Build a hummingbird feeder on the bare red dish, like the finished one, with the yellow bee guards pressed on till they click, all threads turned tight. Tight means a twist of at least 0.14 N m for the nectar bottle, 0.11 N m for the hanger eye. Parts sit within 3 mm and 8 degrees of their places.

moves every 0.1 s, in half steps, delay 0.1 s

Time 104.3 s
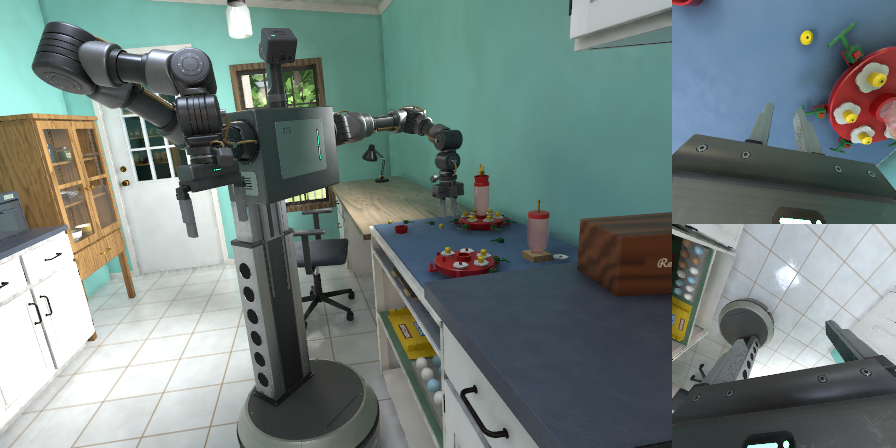C514 R440544436500600500439500421110e381458445 L605599622500600500598500520029e582503669

L523504608500498500500
L526504606
L531504607
L538506603
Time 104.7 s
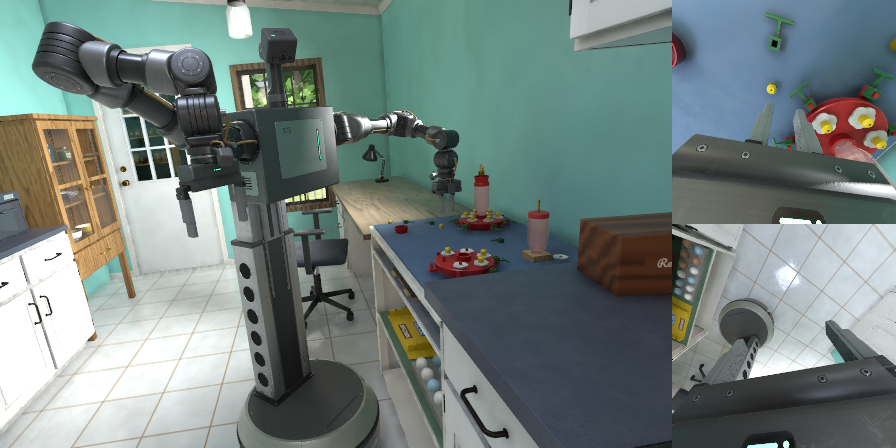C514 R440544436500600500439500421110e381458445 L610600645500600499598500521029e572506683

L547506599
L560506594502498499500
L569504584
L578506569
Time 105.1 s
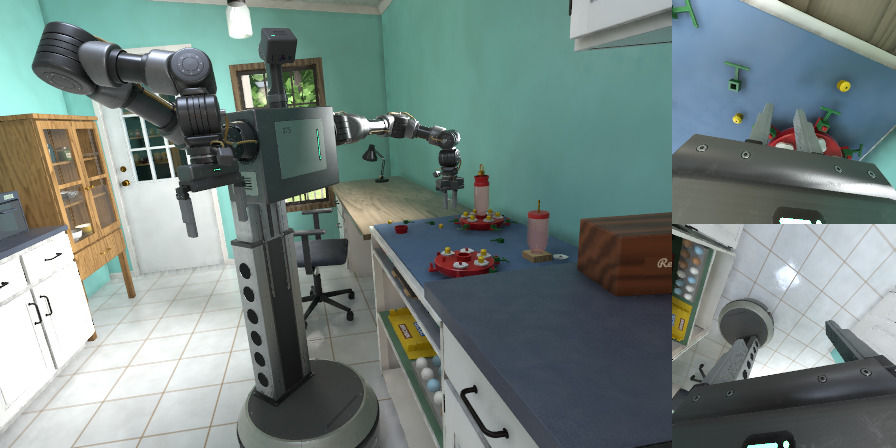C514 R439544436500600500439500421110e381458445 L621601665500600500598500522029e569508686

L579508557
L571512548
L560516537
L535518520
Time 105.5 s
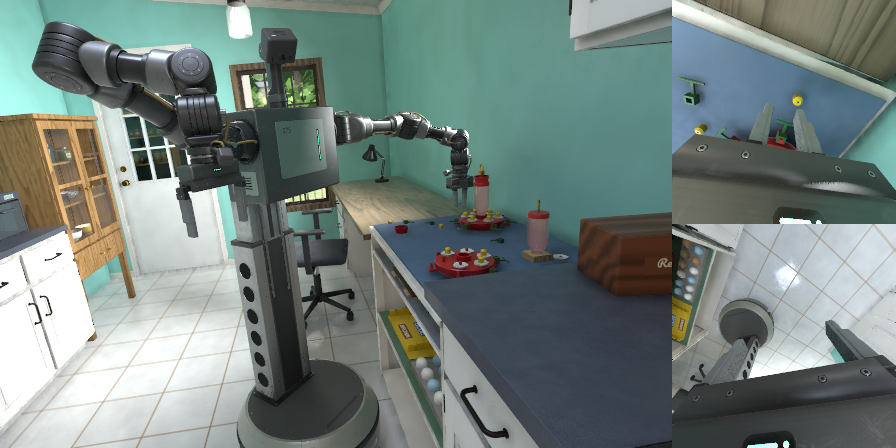C514 R440544436500600500439500421110e381458445 L635603677500600500598501522029e578508676

L514516507
L503510501
hold
L501500497500498500500
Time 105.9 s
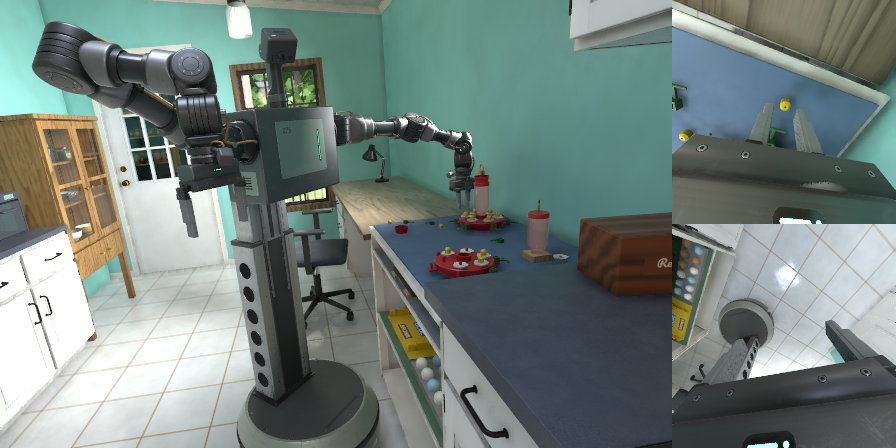C514 R440544436500600500439500421110e381458445 L638606679500600500598500522029e582511670

hold
hold
L501514497
L505528496
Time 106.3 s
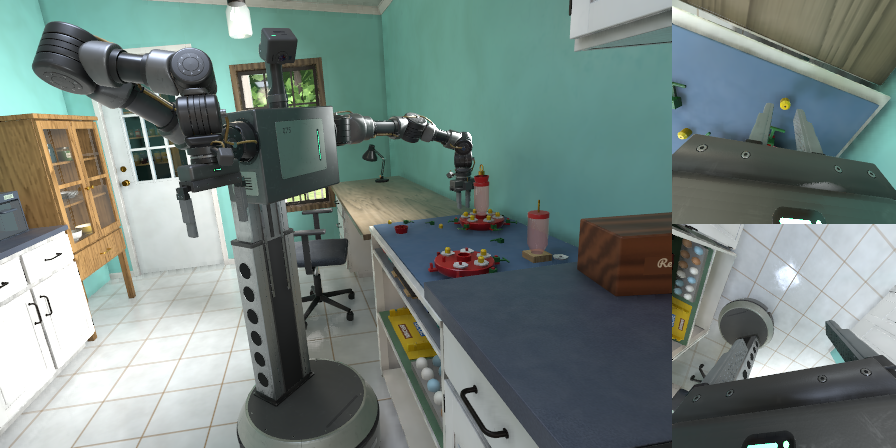C514 R440544436500600500439500421110e381458445 L638606679500600500597500523029e582511669

L505536496
L503538497
L502530499
L500520500
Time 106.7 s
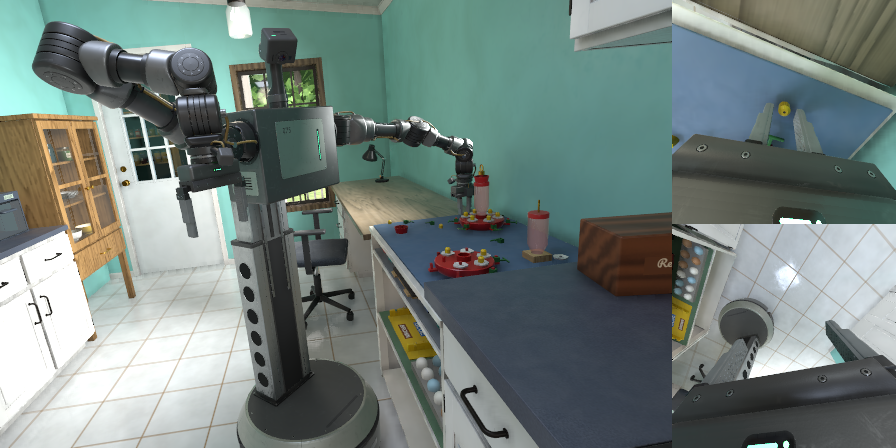C514 R440544436500600500439500421110e381458445 L639614678500600500597500522029e584516666

hold
hold
hold
L500500500500500500470
hold
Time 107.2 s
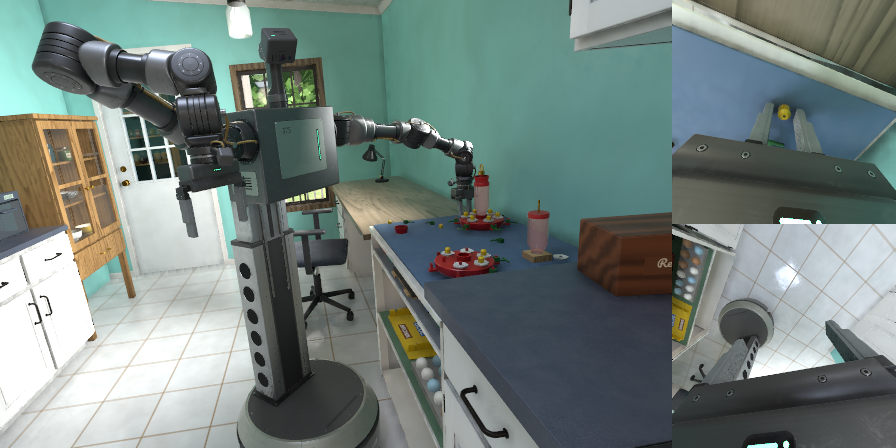C514 R440544436500600500439500421110e381458445 L639615678500600500597500522029e584517665

hold
hold
hold
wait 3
L500480500
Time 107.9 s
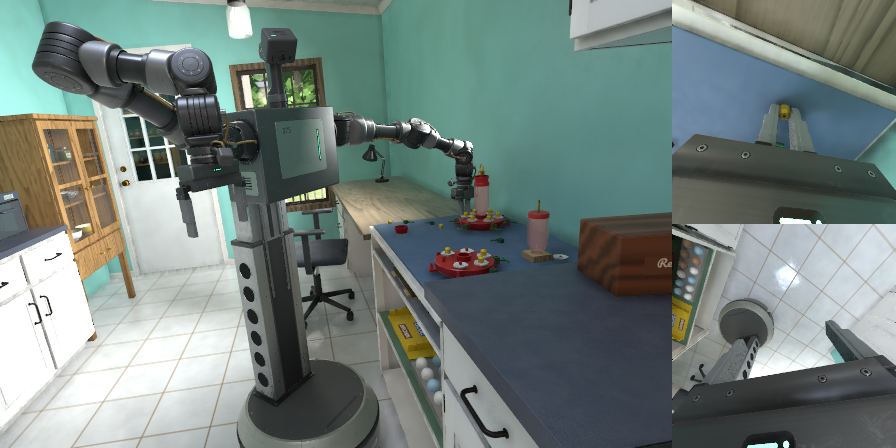C514 R440544436500600500439500421110e381458445 L639615678500600500597500522016e584517665

L496458495
L487436480
L473424462
L456434438
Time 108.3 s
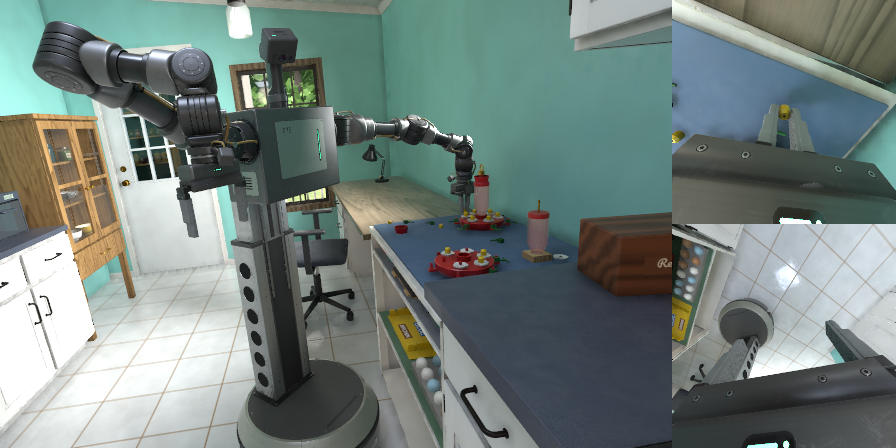C514 R440544436500600500439500421110e381458445 L638608676500600500597500522016e582512670

L444454422
L438476411
L436490408e482492523
L435498406e491492510
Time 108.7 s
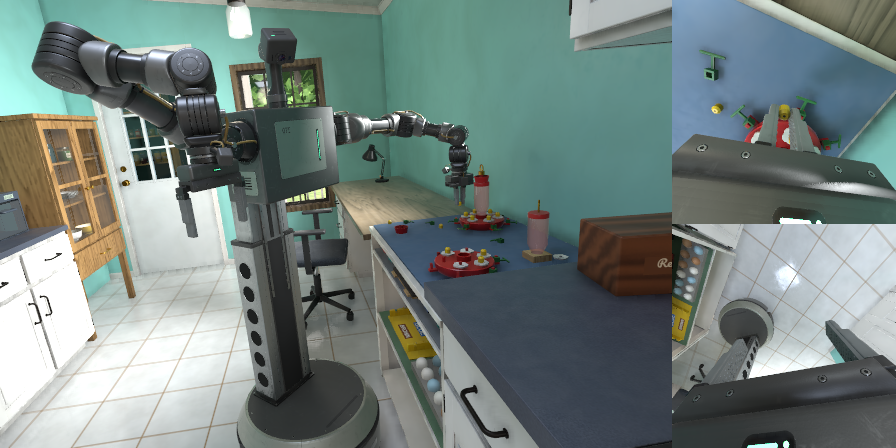C514 R439544436500600500439500421110e381458445 L628597661501600500597499522016e574507680

L435500404e502494499
L436500403
L440500402
L444500400
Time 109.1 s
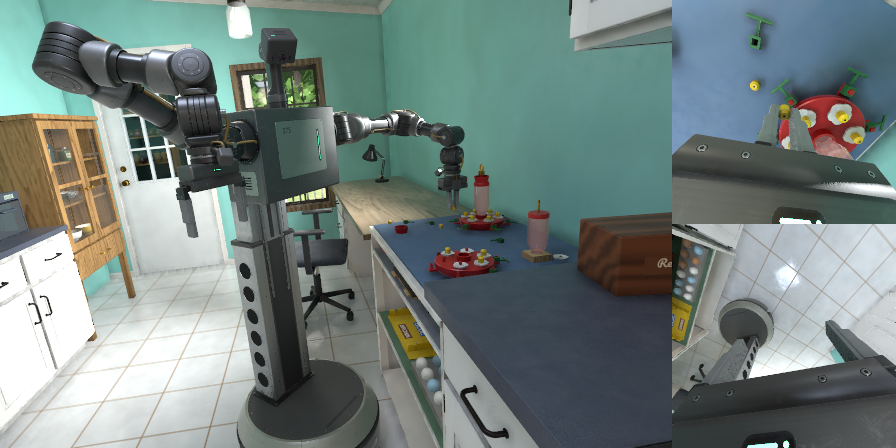C514 R439544436500600500439500421110e381458445 L615597642501600500597499522016e574506680

L447500398
L453498396
L459498394e544488431
L464498391
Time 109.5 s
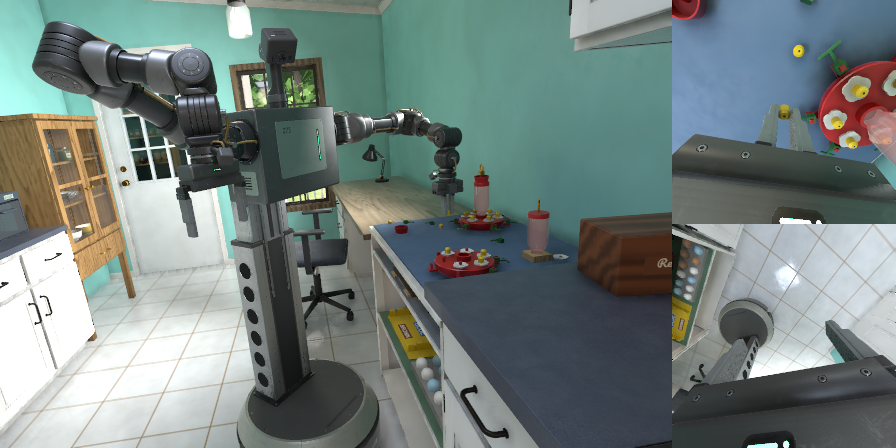C514 R440544436500600500439500421110e381458445 L605596621500600500597500522016e581505672

L470498391
L475500391
L481498391
L485498389e533494394
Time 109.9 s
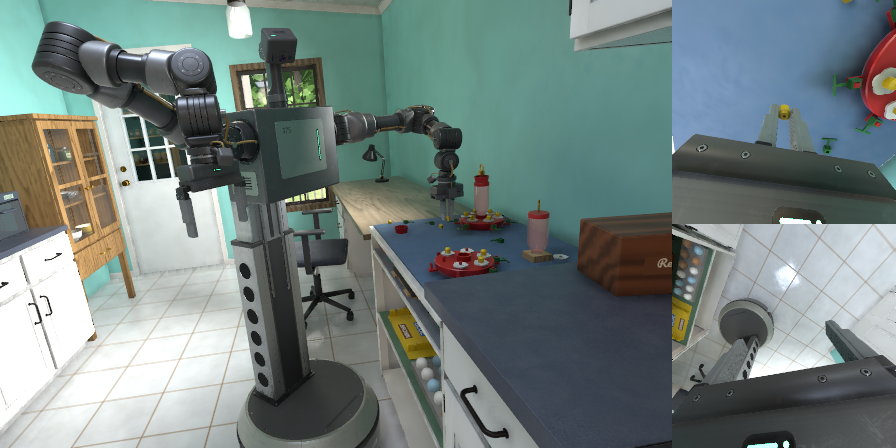C514 R440544436500600500439500421110e381458445 L598596599500600500597500523016e590504653

L491496388e526490389
L496496389
L497498386
L498500390
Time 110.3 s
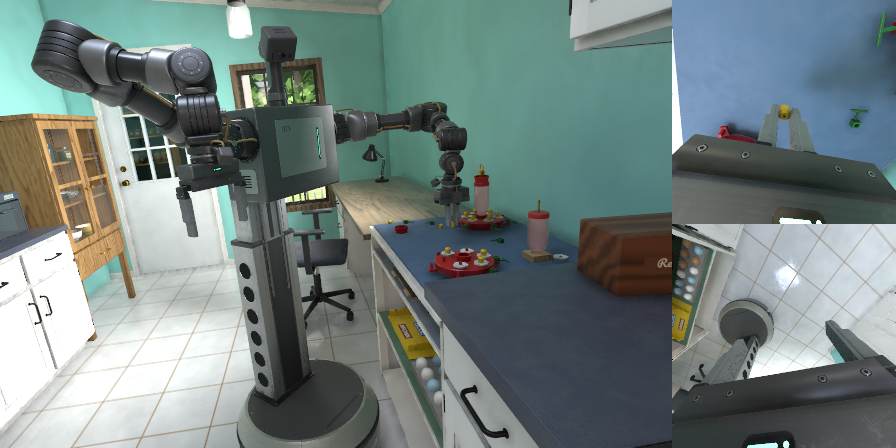C514 R440544436500600500439500421110e381457444 L596595575500600500597500523016e596502630

L499498387
L501500395
L499502402
L497508418e487504420
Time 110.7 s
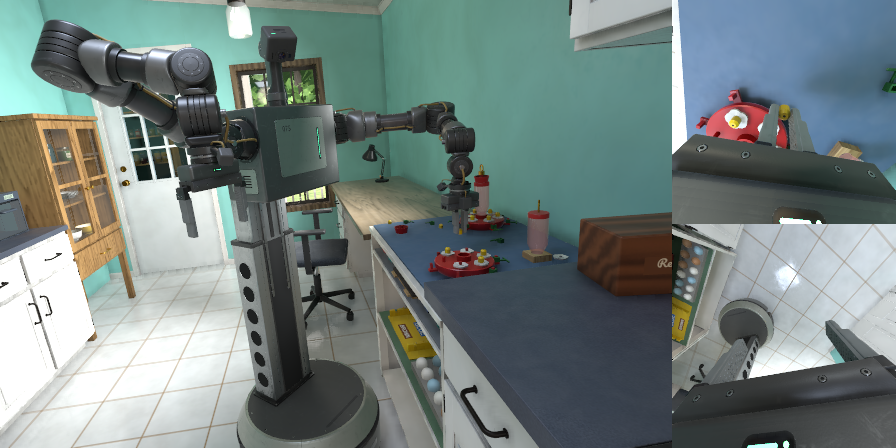C514 R440544436500600500439500421110e381457444 L596596552499600500597500522016e596503608

L499514437e488502436
L501516462e491506460
L501516482e496510480
L500516496e499514494
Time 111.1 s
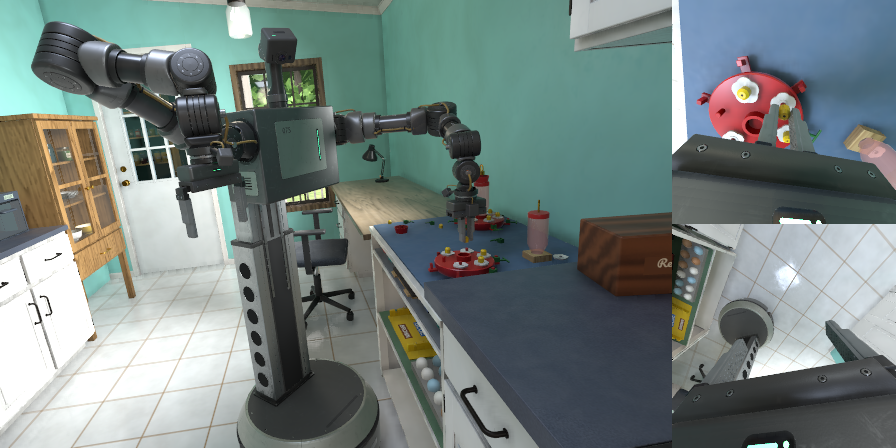C514 R439544436500600500439500421110e381458445 L596598538500600500597500522016e594504594

L500510500
L500504500
L500502500
hold
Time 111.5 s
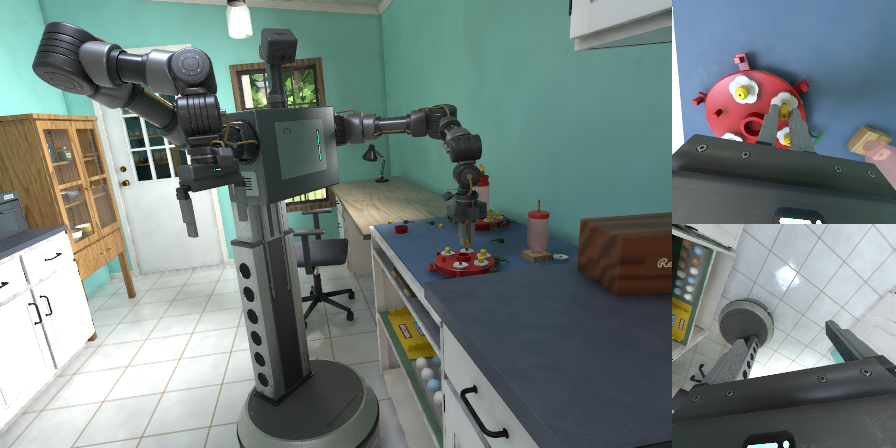C514 R440544436500600500439500421110e381458445 L596600538500600500597500522016e594507593

hold
L500502500
L502504499
L502506499
L500508500
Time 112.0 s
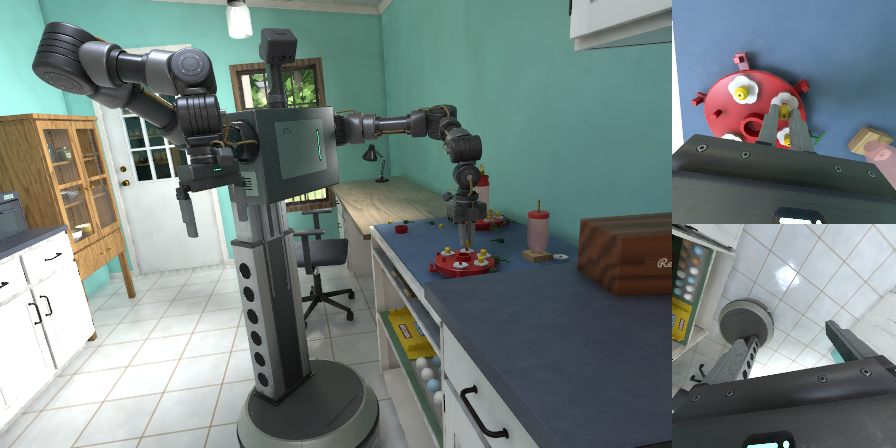C514 R440544436500600500439500421110e381458445 L596601538500600500597500522016e594507593

L500510500
L500512500
L500512500
L498512501
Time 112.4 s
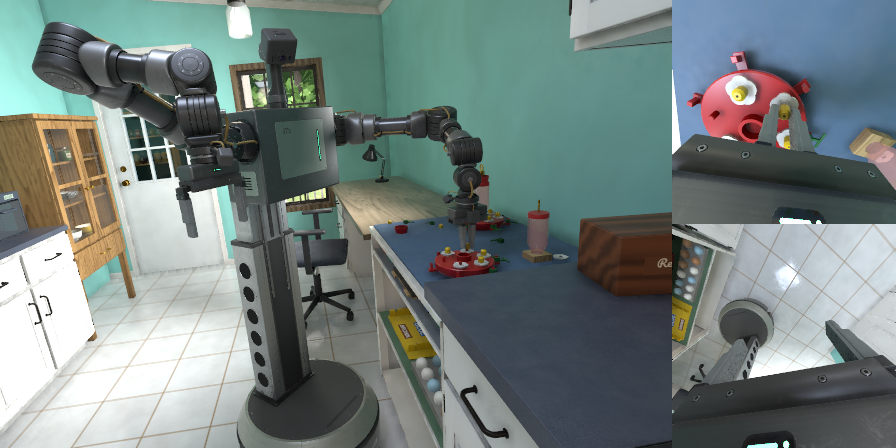C514 R440544436500600500439500421110e381458445 L596603538500600500597500522016e593508593

L500512500
L500514500
L500518500
L500520500
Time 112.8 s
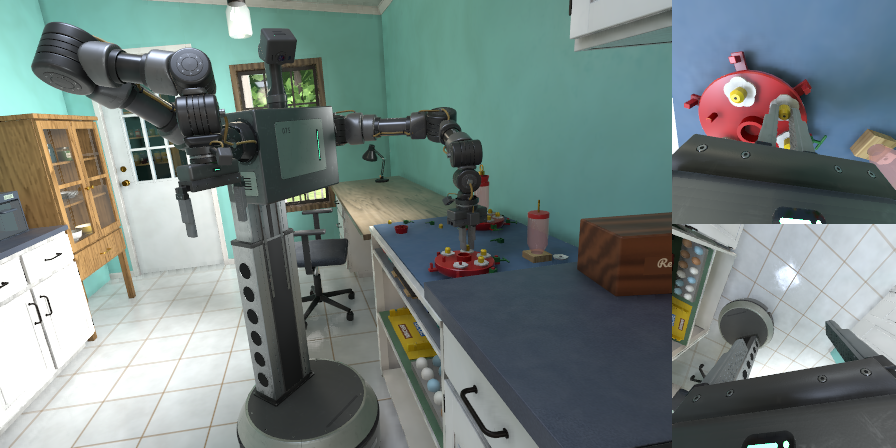C514 R439544436500600500439500421110e381458445 L596604538500600500597500522016e593509592

hold
L501518502
L500512500500500500500
L500506500
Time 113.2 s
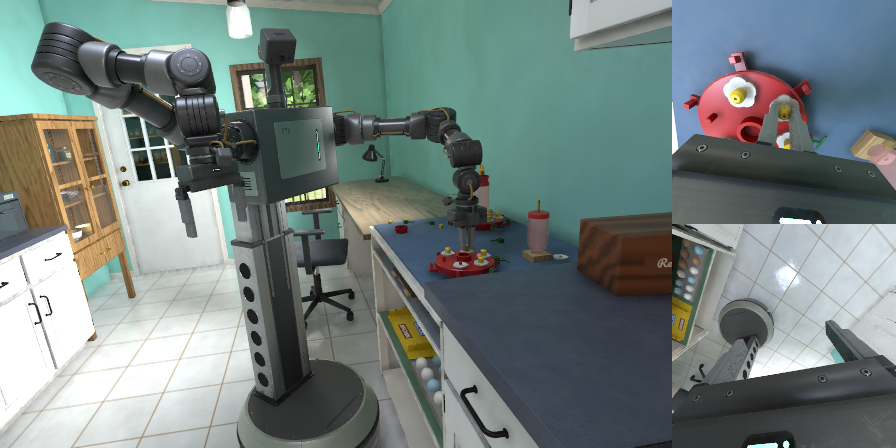C514 R439544436500600500439500421110e381458445 L596604538500600500597500522016e593509592

L500502500
L500498500
L500496500
hold
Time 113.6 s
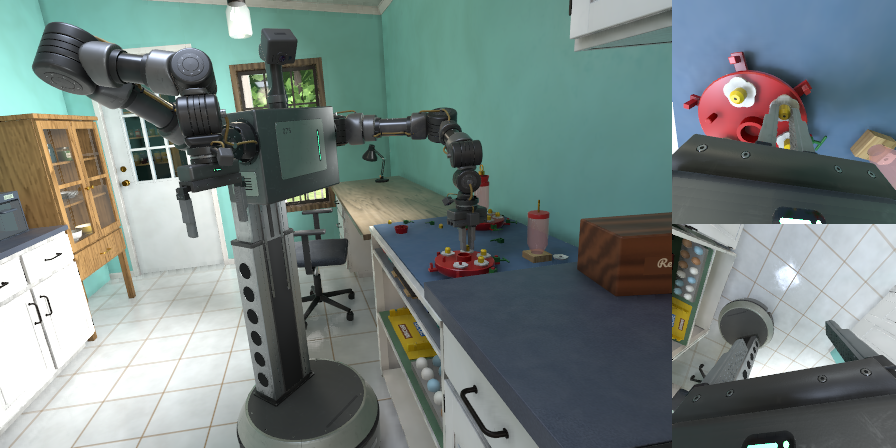C514 R440544436500600500439500421110e381458445 L596604538500600500597500522016e593509592

hold
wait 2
L500500500
L500502500500500500512
hold
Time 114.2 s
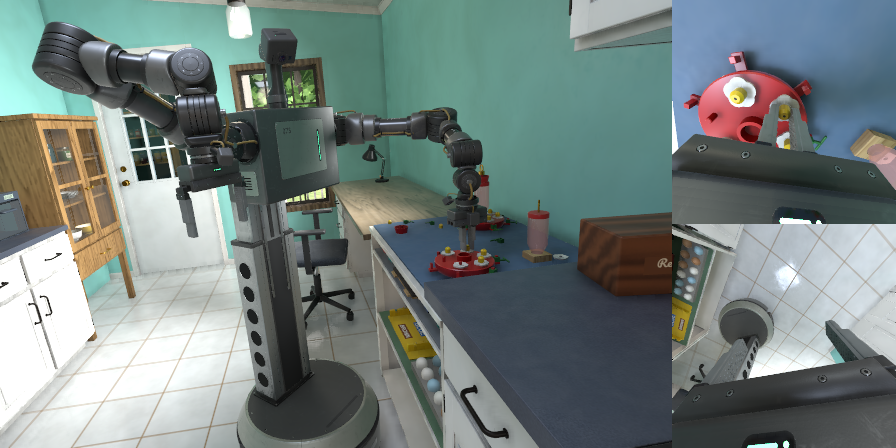C514 R440544436500600500439500421110e381458445 L596604538500600500597500522016e593509592

hold
hold
L501498502
L501482502
L505464507
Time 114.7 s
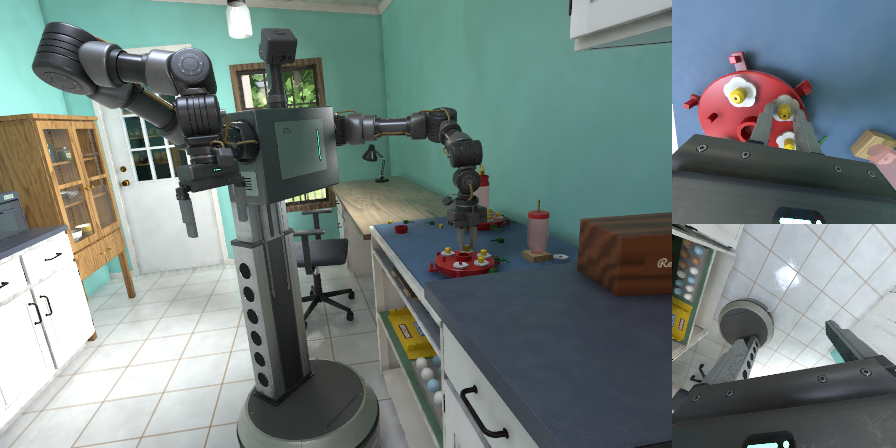C514 R440544436500600500439500421110e381458445 L596604538500600500597500522028e593509592

L526456526500498500503
L551462552500496500500
L571478569500494500500e514476562
L579498577500492500500
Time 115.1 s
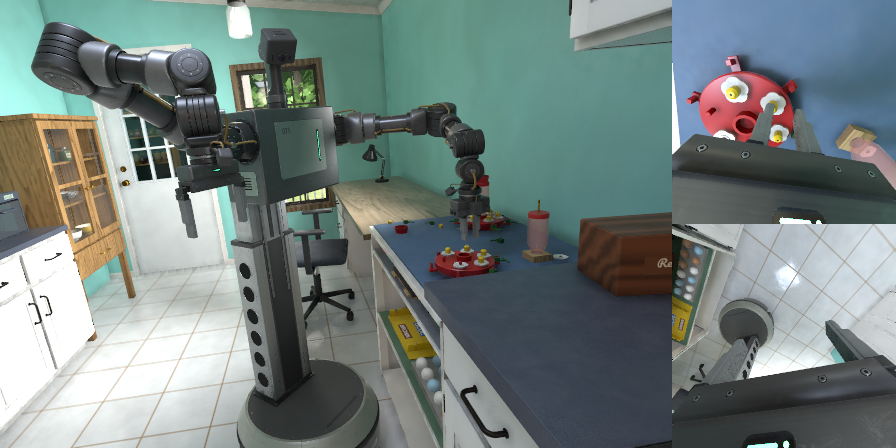C514 R439544436500600500439500421110e381458445 L601596543501600500597499524031e595504599

L579510577500494500500
L580516579500494500500
L579516577500494500500
L579516577500494500500
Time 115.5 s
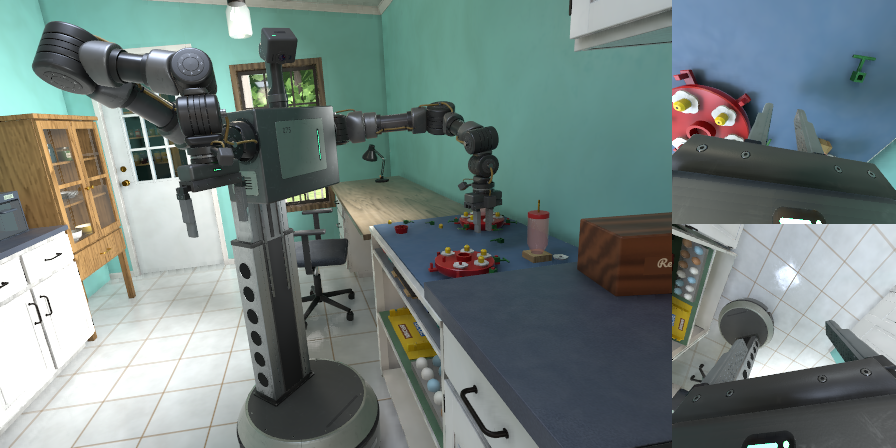C514 R440544436500600500439500421110e381458445 L618597559500600500596500528031e597504611

L575518572500496500500e504508524
L571520569500496500500e502508514
L560520559501496497500
L547522547501496497500
